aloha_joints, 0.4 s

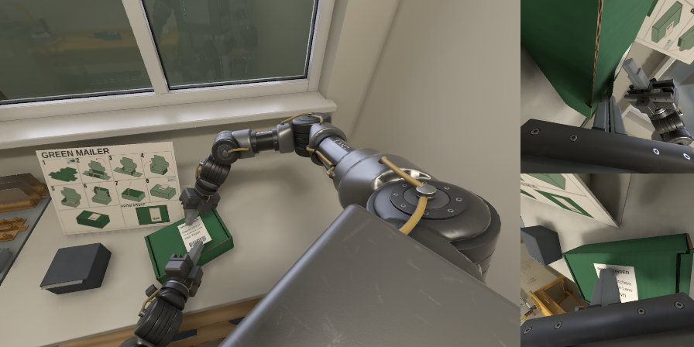R joints 67 40 -84 94 -51 0 -32, 545 -155 860, 11 57 -82, -17 -80 -58, 0. L joints 40 15 -100 101 29 -30 -39, 450 -129 859, 58 -77 -26, 34 -7 94, 0. Torso joints 770. Base. Camera 110 -57 1468, 51 -49 -71, -69 -72 0
[0.693, 0.267, -1.740, 1.761, 0.509, -0.521, -0.673, 0.00, 1.165, 0.706, -1.465, 1.635, -0.893, 0.008, -0.564, 0.00, 0.770, 0.000, 0.000, 0.000]

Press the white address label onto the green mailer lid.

[0.694, 0.269, -1.739, 1.763, 0.506, -0.523, -0.670, 0.02, 1.149, 0.757, -1.484, 1.819, -0.868, -0.091, -0.471, 0.00, 0.769, 0.000, 0.000, 0.000]
